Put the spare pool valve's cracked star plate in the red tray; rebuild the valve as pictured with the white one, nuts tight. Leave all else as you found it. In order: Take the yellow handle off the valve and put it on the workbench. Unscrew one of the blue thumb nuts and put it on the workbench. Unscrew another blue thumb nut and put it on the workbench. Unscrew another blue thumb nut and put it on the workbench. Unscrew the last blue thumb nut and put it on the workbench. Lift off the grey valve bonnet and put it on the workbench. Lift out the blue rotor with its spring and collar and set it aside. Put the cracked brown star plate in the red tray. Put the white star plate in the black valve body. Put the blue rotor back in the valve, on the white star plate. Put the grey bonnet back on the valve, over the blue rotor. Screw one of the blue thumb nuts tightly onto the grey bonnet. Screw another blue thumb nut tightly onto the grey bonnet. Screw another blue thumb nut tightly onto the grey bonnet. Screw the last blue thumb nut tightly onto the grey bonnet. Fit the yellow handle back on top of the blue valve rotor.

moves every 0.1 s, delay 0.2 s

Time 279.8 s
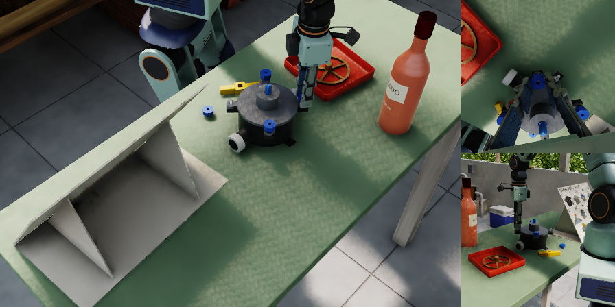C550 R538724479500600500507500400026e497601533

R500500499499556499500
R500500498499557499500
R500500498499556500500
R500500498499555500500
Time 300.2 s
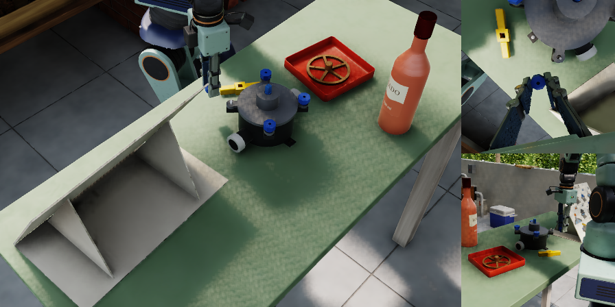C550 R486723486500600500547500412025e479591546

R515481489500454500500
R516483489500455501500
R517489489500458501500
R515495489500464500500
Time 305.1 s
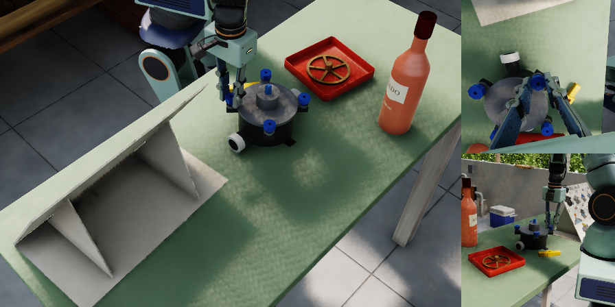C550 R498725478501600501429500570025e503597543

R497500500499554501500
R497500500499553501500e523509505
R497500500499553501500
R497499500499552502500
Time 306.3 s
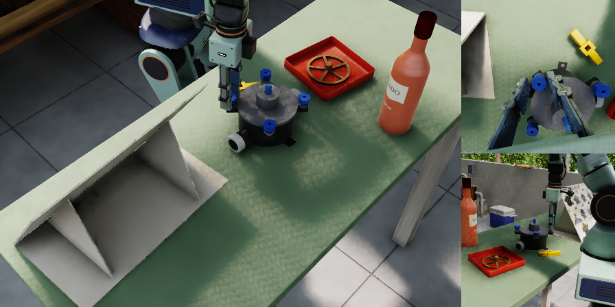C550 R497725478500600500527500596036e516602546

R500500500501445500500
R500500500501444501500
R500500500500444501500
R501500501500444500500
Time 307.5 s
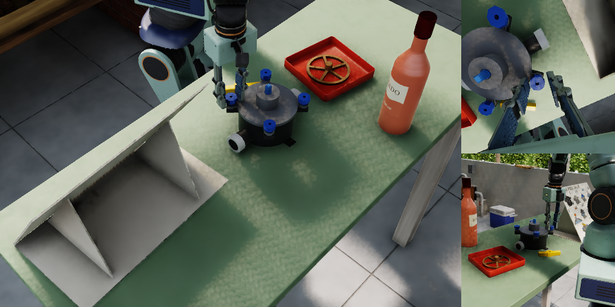C550 R497725478500600500421500438036e494595542

R500500499500445500500
R500500500500445500500
R500500501500443500500
R501500500500444500500
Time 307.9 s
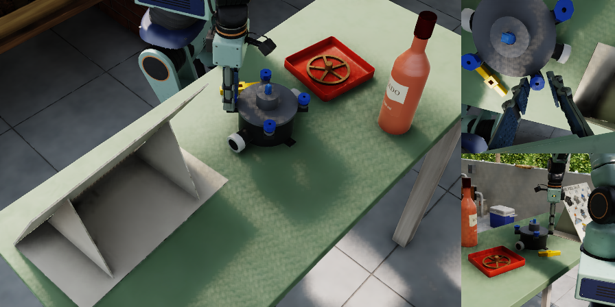C550 R497725478500600500493500400036e488595541

R500500500501445500500
R500500500501444501500
R500501500500445501500
R500500500500445500500
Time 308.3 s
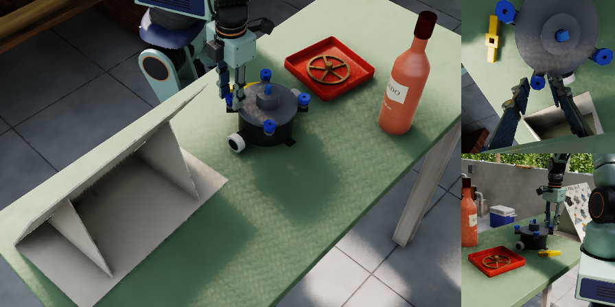C550 R497725478500600500570500428036e483595540

R500500500500448500500
R500500500500467500500
R500500500500487500500
hold
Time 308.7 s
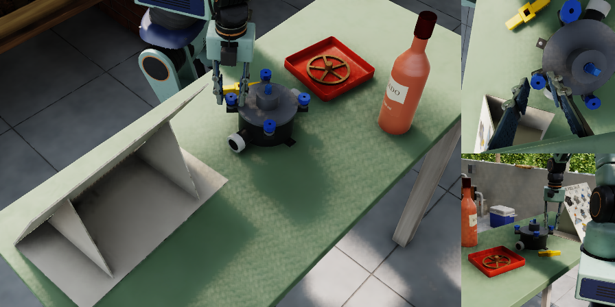C550 R497725478500600500600500496036e478595539

R500500500
R500500500500501500483
R500500500500504500500
R500500500500511500500
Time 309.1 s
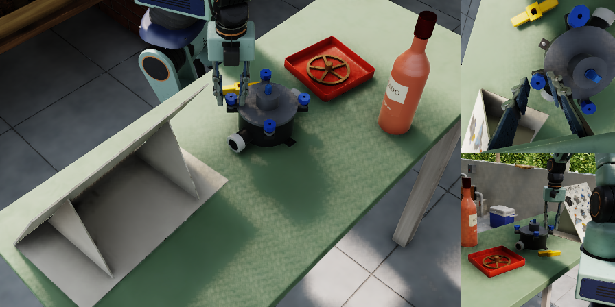C550 R497725478500600500600500501036e477595539

R500500500500528499500
R500500500500546499500
R500500500500554500492
R500500500500555499500
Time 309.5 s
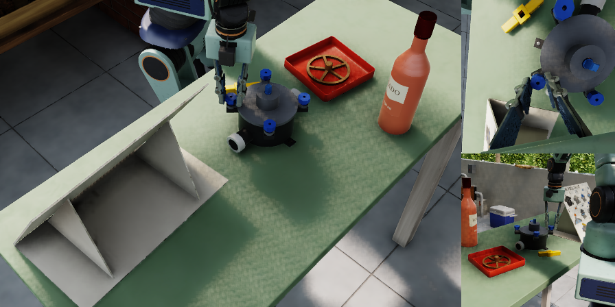C550 R497725478500600500596500471026e479595539

R500500500499555499500
R500500500499557500500
R500500500499557499500
R500500499499555499500
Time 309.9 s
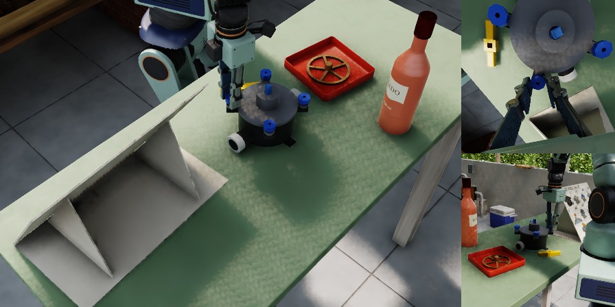C550 R497725478500600501543501410026e484595540

R500500499499556500500
R500500499498556500500
R500500499498556500500
R500500499498556500500e517501504
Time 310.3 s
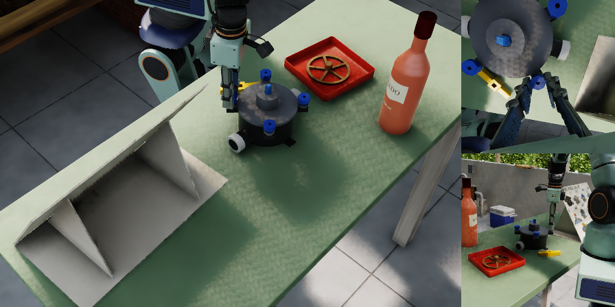C550 R497725478500600501462501407026e489595540

R500500498498556500500
R500500498498556501500
R499500498498556501500
R499500498499556501500
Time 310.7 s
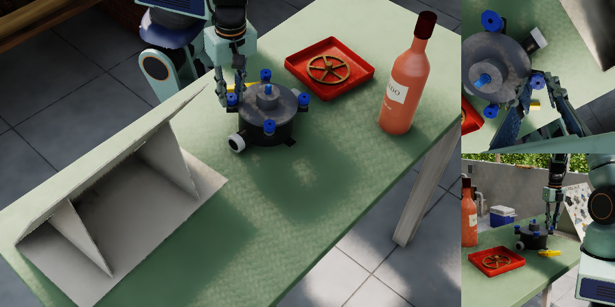C550 R498725478501600501406501466026e495595542

R499500498499556501500
R498500498499556501500
R498500498499556501500
R498500498499556501500
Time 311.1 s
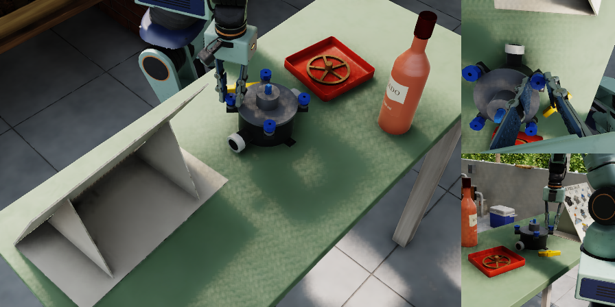C550 R498725478501600501412501547026e501597543

R497500498499557501500
R497500499499556501500
R497500499499557501500
R497500499499556501500
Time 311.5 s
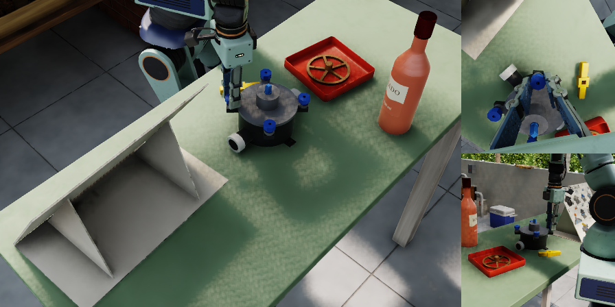C550 R498725478501600500476500597026e508599544

R497500500499556501500
R497500500499552501510
R497499500499529501500
R498499500500502501500
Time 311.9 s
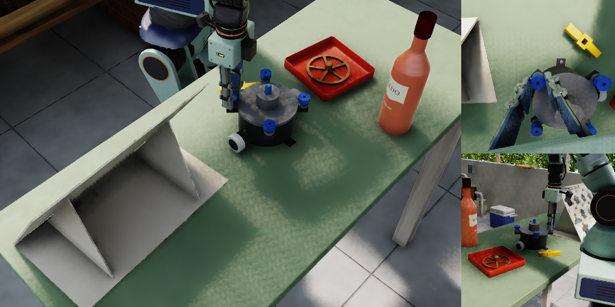C550 R498725478501600500555499584026e517603545

R499501501500474501500
R500501500500454501500
R500500500501445501500
R500500500501444501500
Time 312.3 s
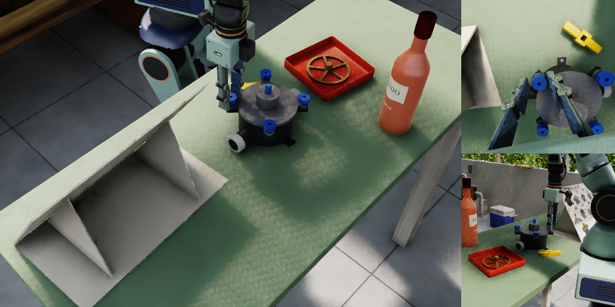C550 R497725478500600500547500588036e518603546

R500500500501445500500
R500500500501445500500
R500500500500445500500
R500500500501443500500
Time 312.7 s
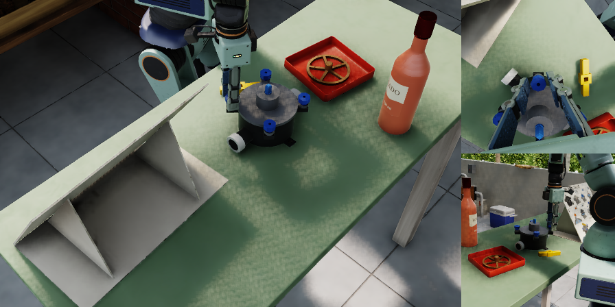C550 R497725478500600500466500594036e510599544

R500500500501445500500
R500500500501444500500
R500500500500444500500
R500500500500444500500
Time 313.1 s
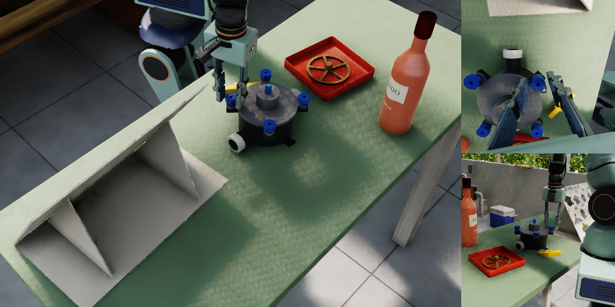C550 R497725478500600500407500537036e502597543

R500500500500445501500
R500500500501444501500
R501500500501444500500
R500500500501444500500
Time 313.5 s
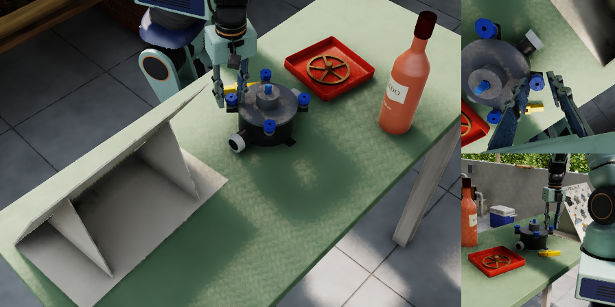C550 R497725478500600500410499456036e495595542

R500500500500445500500
R500500500500444500500
R500500500500444500500
R500500500500444501500
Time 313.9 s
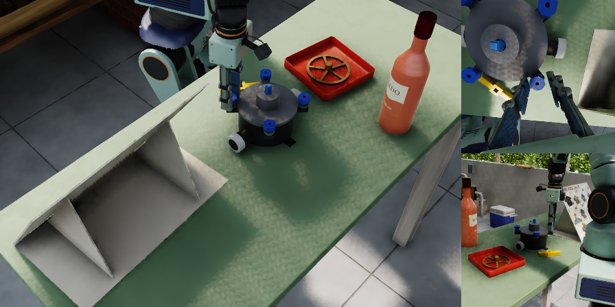C550 R497725478500600500472500404036e489595541

R500500500500445501500
R501500500500444500500
R500500500501444500500
R500500500500444500500
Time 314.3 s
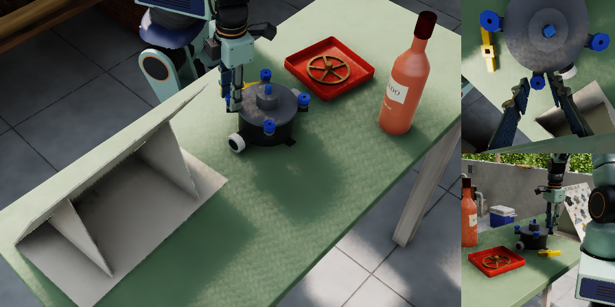C550 R497725478500600500552500415036e484594540

R501500500500444500500e492500498
R500500500500448500500
R500500500500468500500
R499500500500489500500
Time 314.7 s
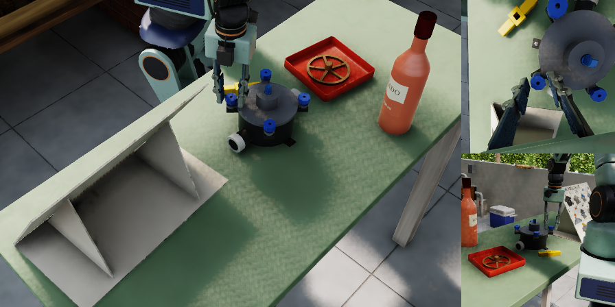C550 R497725478500600500598500482036e479595539

R500500500
hold
R500500500500501500483
R500500500500504500500
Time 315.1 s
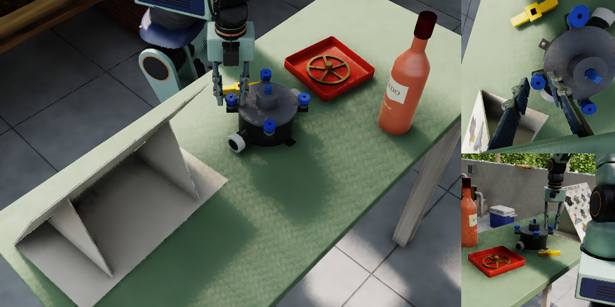C550 R497725478500600500600500501036e478595538

R500500500500510500500
R500500500500528500500
R500500500500546500500
R500500500500554500500
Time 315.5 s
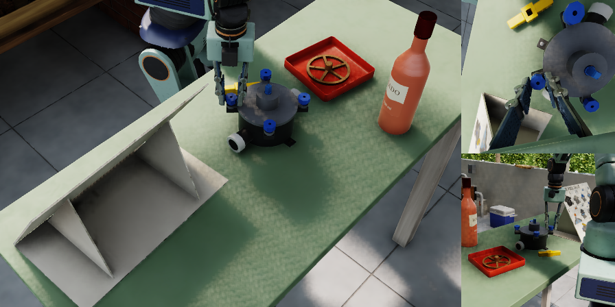C550 R497725478500600500599500489027e478595538

R500500500500555500500
R500500500500556500490
R500500500499556499500
R500500500499556499500
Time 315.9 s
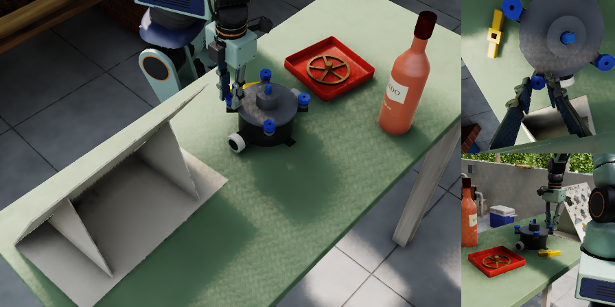C550 R497725478500600500561500421026e483594539

R500500499499556499500
R500500499499556500500
R500500499499557500500
R500500499498557500500
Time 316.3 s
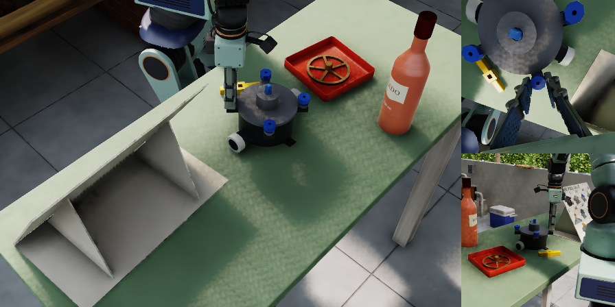C550 R497725478500600501483501401026e488595540

R500500499498556500500
R500500498498556500500
R499500498498556500500
R499500498498555500500
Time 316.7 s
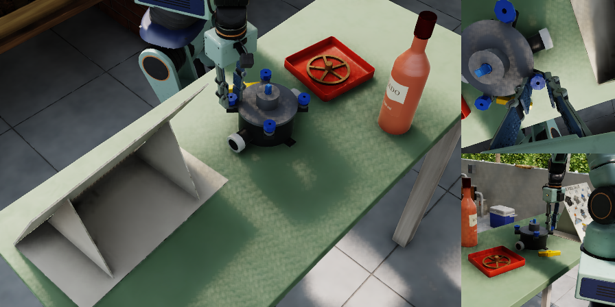C550 R498725478500600501415501448026e494595541

R499500498498556501500
R499500498498555501500
R498500498498557501500
R498500498498557501500
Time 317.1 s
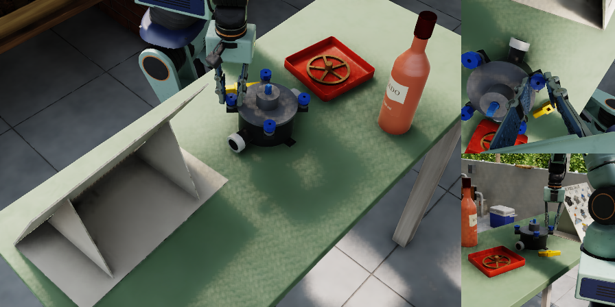C550 R498725478501600501404500527026e500596542

R498500498498555501500
R497500499499556501500
R497500499499556501500
R497500499499557501500
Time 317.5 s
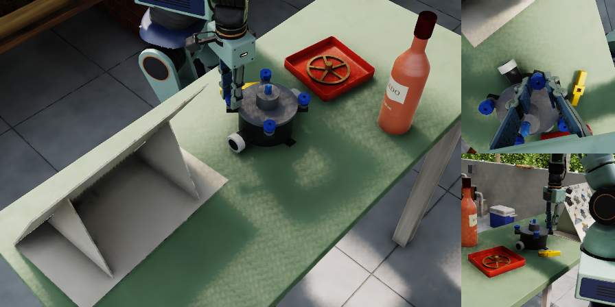C550 R498725478501600501455500589026e507598543

R497500499499555502500
R497500500499557502500
R497500500499552501510
R497499500499530502500
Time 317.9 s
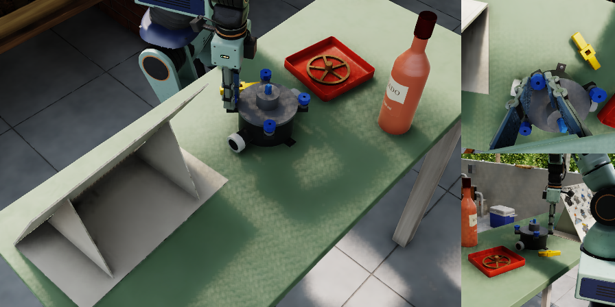C550 R498725478501600501536499593026e515602544

R498499500499503502500
R500501501500474501500
R500501501501454501500
R499500500501446500500
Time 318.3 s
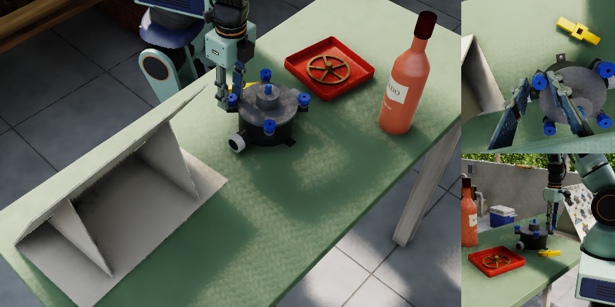C550 R498725478500600500561500579037e520604546

R500500500501444500500
R500500500500445500500
R500500499500445500500
R500500500501444501500
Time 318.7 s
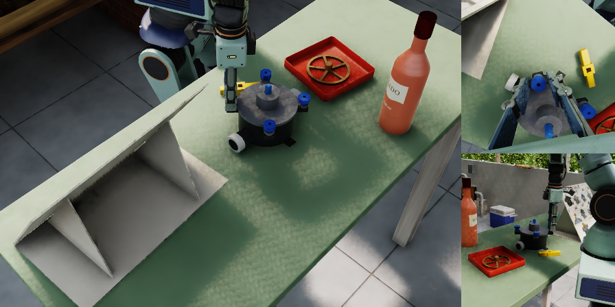C550 R497725478500600500485500599036e512600544

R500500500501445501500
R501500500500445500500
R500500500501445500500
R500500500501444500500
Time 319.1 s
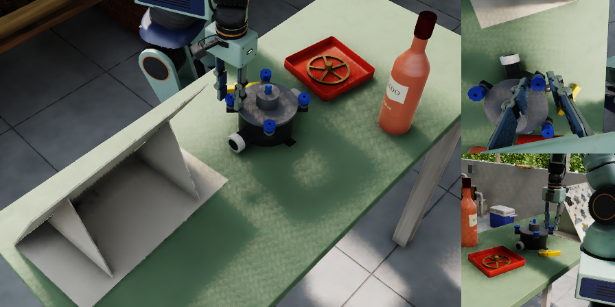C550 R497725478500600500417500556036e504597543

R500500500501444500500
R500500500500445500500
R500500500500444500500
R500500500500444501500
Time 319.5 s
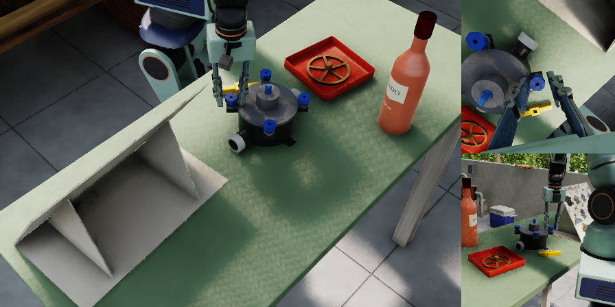C550 R497725478500600500403500476036e497596542

R500500500500445501500
R500500500501444500500
R500500500501444500500
R500500500500444500500
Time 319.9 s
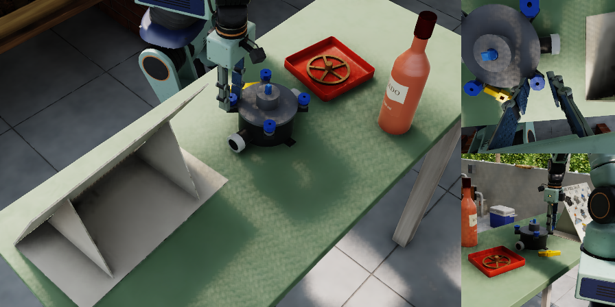C550 R497725478500600500453500412037e491595541

R501500500500444500500
R500500500500443501500
R500500500500444501500e492501499
R500500500500444500500
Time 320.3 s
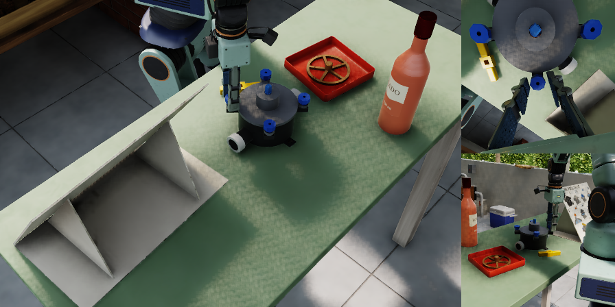C550 R497725478500600500534500406037e485594540

R500500500500445500500
R500500500500444500500
R501500500501447500500
R500500500500467500500
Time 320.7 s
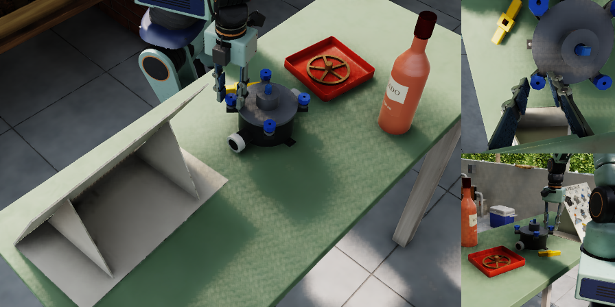C550 R497725478500600500592500462036e481595539

R500500500500489500500
hold
hold
R500500500500503500481
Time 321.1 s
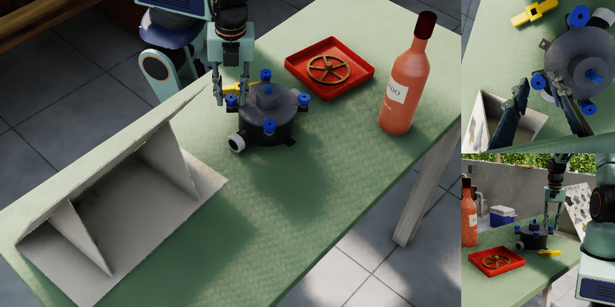C550 R497725478500600500600500501037e477595538

R500500500500508500500
R500500500500525500500
R500500500500543500500
R500500500500552500500
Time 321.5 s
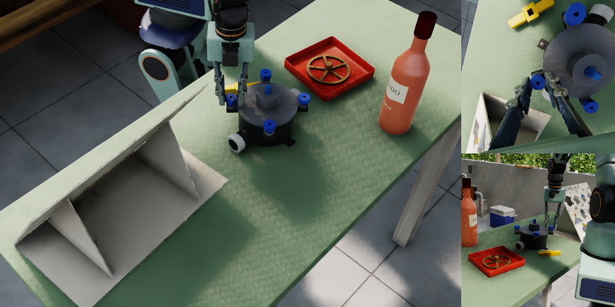C550 R497725478500600500600500491027e478595538

R500500500500553500500
R500500500499553500500
R500500500499553500500
R500500500499553499500
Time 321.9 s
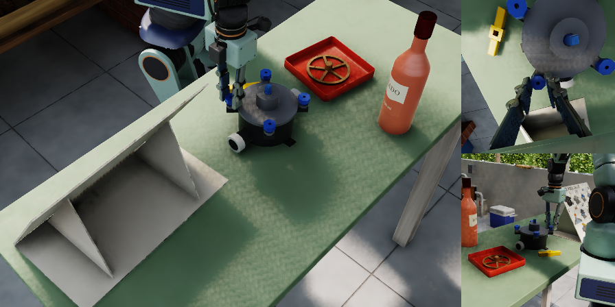C550 R497725478500600500566500425026e483595539

R500500499499554499500
R500500499499555500500
R500500499499554500500
R500500499498553500500
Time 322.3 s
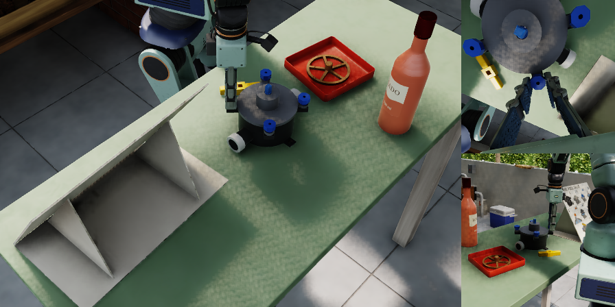C550 R497725478500600501492501400026e487595540

R500500499498553500500
R500500499498554500500
R499500498498554500500
R499500498498553500500
